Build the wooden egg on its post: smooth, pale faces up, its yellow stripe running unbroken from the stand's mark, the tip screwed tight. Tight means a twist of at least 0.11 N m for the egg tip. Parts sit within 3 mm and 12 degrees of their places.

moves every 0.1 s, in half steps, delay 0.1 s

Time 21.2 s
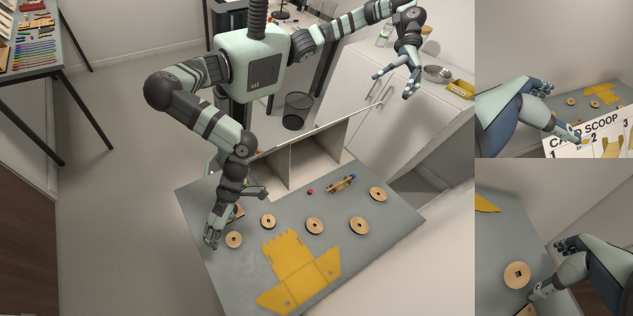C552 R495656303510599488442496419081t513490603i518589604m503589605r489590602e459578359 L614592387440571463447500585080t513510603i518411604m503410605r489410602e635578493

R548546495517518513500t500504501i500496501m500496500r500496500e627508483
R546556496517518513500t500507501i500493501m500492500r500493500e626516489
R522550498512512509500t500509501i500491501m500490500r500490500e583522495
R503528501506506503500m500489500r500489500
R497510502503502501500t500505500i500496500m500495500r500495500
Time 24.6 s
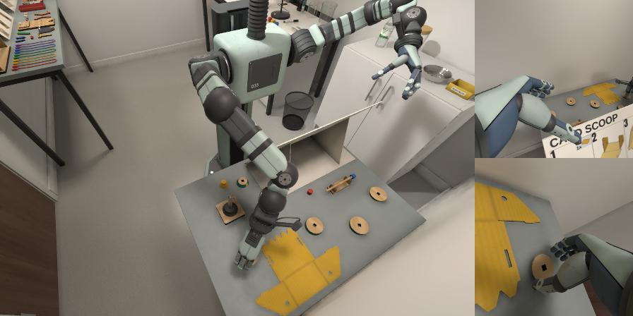C552 R515668290500600500446500416057t513505605i518575606m503574605r490575602e493587356 L614592387440571463447500585080t513510603i518411604m503410605r489410602e635578493

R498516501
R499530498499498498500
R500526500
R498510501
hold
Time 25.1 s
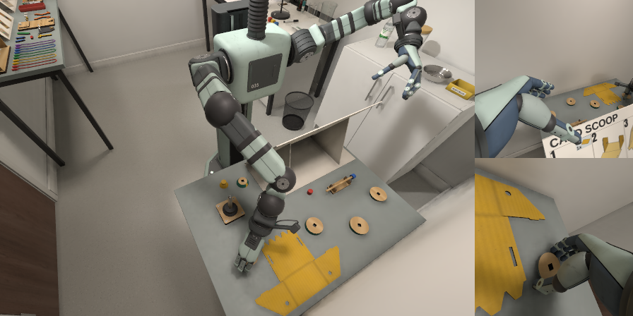C552 R515673290500600500447500415057t513505605i518575606m503574605r490575602e493589356 L614592387440571463447500585080t513510603i518411604m503410605r489410602e635578493

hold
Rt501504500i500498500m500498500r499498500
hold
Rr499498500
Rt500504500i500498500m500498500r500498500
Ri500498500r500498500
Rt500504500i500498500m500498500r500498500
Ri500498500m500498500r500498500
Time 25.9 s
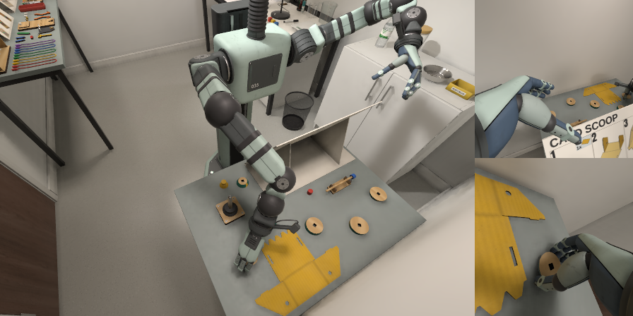C552 R515673290500600500447500415048t513511605i517571606m504571605r489572602e493589356 L614592387440571463447500585080t513510603i518411604m503410605r489410602e635578493

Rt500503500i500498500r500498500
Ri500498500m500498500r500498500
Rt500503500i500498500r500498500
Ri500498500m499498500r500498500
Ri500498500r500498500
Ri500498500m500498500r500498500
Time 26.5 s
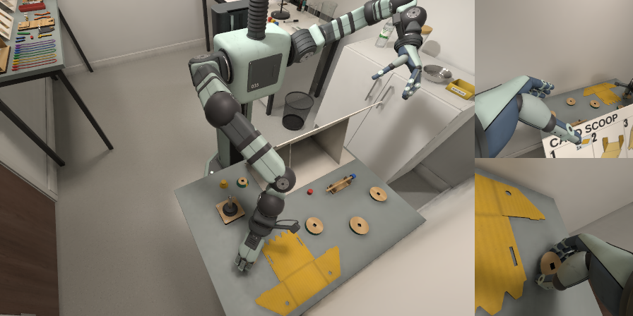C552 R515673290500600500447500415043t514514605i517568606m503570605r489569602e493589356 L614592387440571463447500585080t513510603i518411604m503410605r489410602e635578493

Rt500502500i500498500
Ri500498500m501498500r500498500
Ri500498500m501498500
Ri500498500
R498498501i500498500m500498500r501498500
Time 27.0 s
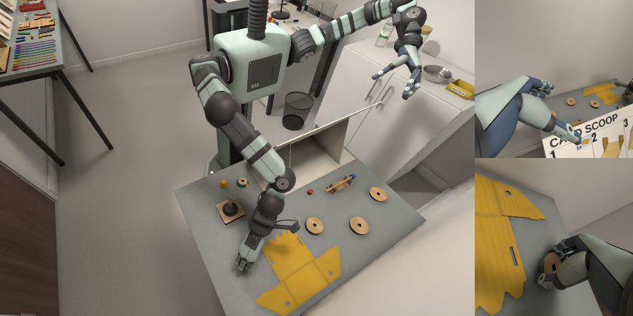C552 R515673290500600500447500415040t514514605i517565606m504568605r489567602e493589356 L614592387440571463447500585080t513510603i518411604m503410605r489410602e635578493

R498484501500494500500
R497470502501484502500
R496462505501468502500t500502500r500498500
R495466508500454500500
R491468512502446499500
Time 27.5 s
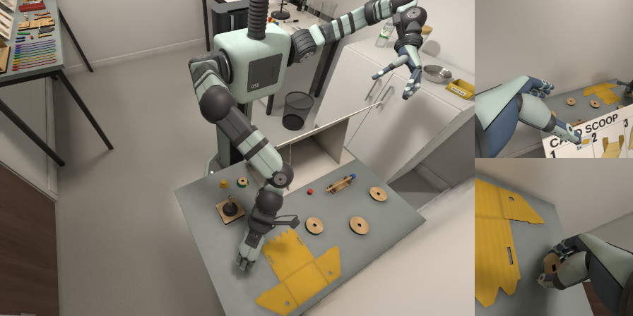C552 R515667290499600500462500408039t514514605i517564606m504567606r489566602e486581356 L614592387440570463448500585080t513510603i518411604m503410605r489410602e635578493

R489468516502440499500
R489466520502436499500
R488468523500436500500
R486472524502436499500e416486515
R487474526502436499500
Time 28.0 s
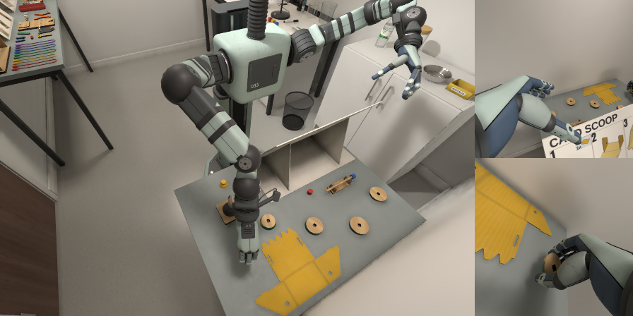C552 R513659295499600500516500401038t514514605i517564606m504567606r489566602e464572360 L614592387440571463448500585080t513510603i518411604m503410605r489410602e635578493

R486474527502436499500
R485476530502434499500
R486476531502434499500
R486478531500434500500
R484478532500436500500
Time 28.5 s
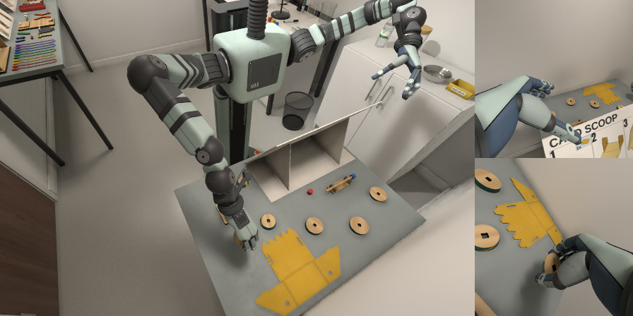C552 R509653302500600500568500427038t514514605i517564606m504567606r489565602e448571365 L614592387440571463448500585080t513510603i518411604m503410605r489410602e635578493

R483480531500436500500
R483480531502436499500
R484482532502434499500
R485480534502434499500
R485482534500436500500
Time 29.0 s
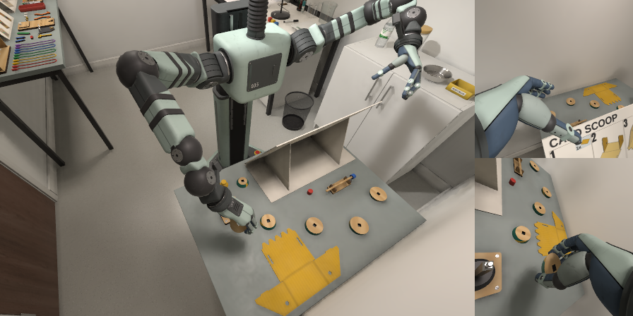C552 R505648310500600500598500478038t514514605i517564606m504567606r489565602e445570367 L614592387440571463447500585080t513510603i518411604m503410605r489410602e635578493

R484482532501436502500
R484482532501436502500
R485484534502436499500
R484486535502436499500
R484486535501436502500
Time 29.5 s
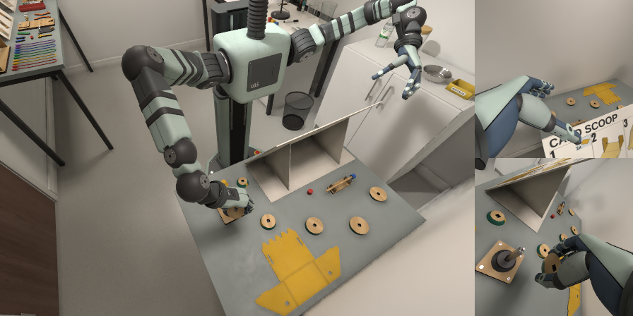C552 R502644318500600500593500536038t514514605i517564606m504567606r489565602e451567367 L614592387440571463447500585080t513510603i518411604m503410605r489410602e635578493

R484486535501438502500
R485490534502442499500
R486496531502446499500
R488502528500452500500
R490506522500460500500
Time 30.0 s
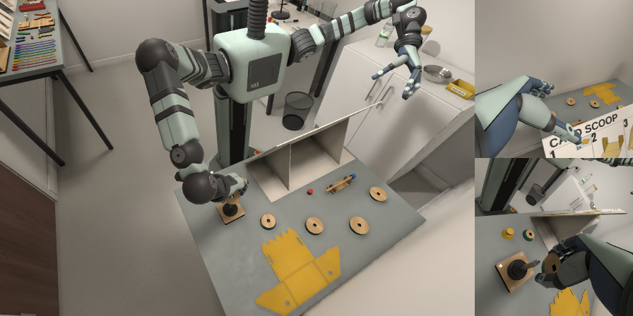C552 R498642327500600500562500579038t514514605i517564606m504567606r489565602e461563367 L614592387440571463447500585080t513510603i518411604m503410605r489410602e635578493

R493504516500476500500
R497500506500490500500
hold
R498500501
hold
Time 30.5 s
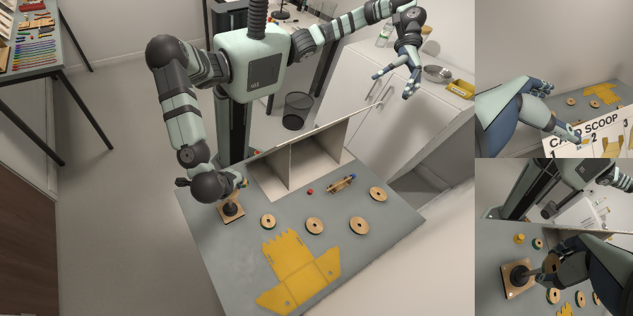C552 R497642329500600500549500587038t514514605i517564606m504567606r489565602e464562366 L614592387440571463447500585080t513510603i518411604m503410605r489410602e635578493

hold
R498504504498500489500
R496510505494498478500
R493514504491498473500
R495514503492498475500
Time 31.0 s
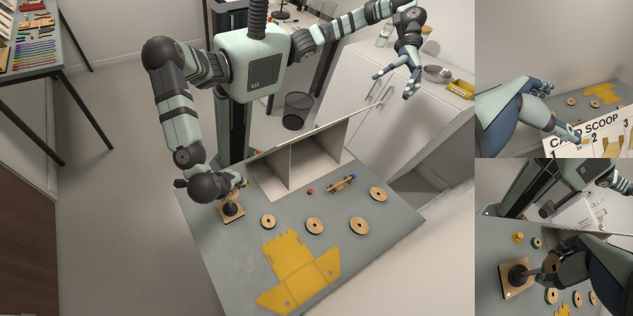C552 R497644329510599497548497588038t514514605i517564606m504567606r489565602e458563367 L614592387440571463447500585080t513510603i518411604m503410605r489410602e635578493

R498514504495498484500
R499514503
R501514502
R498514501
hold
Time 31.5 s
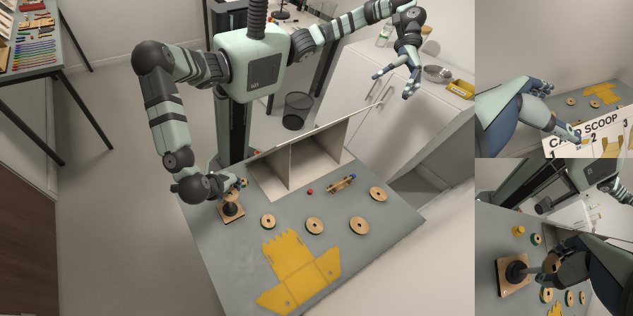C552 R497648329519598495547495588038t514514605i517564606m504567606r489565602e455565366 L614592387440571463447500585080t513510603i518411604m503410605r489410602e635578493

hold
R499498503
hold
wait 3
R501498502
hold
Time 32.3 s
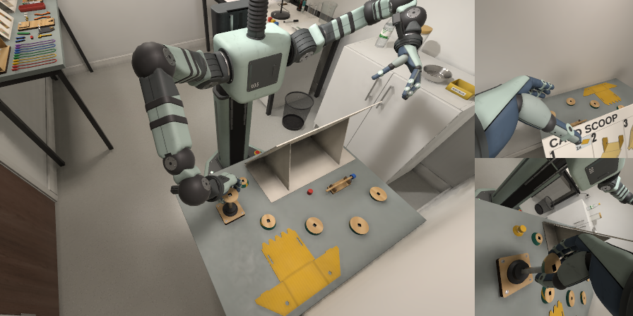C552 R497649329519598495547496588038t514514605i517564606m504567606r489565602e455565366 L614592387440571463447500585080t513510603i518411604m503410605r489410602e635578493

hold
R499500503
hold
R499506503501504502500t500501500r500499500
R499520503502510508500t499500500m500499500r500499500e499512494
R499534503505518513500t500499500i500501500m500501500r500501500e503518489
R502546503507524517500
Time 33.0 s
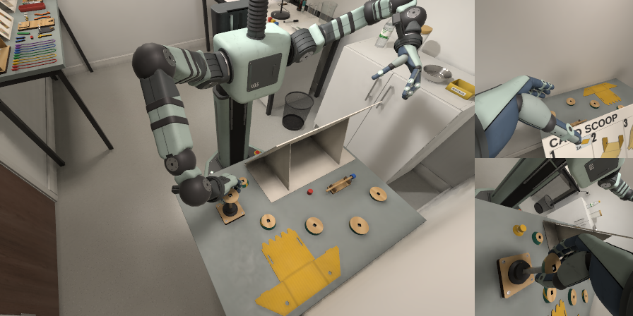C552 R497652329515599495552496586038t514514605i517564606m504566606r489565602e455567365 L614592387440571463447500585080t513510603i518411604m503410605r489410602e635578493

R502548503507526519500t500498500i500502500m500502500r500502500
R502548503507524519500t500497500i500504500m500503500r500503500
R499534503505518513500i500504500m500502500
R499516503t499498500m500500499
Rm500499500
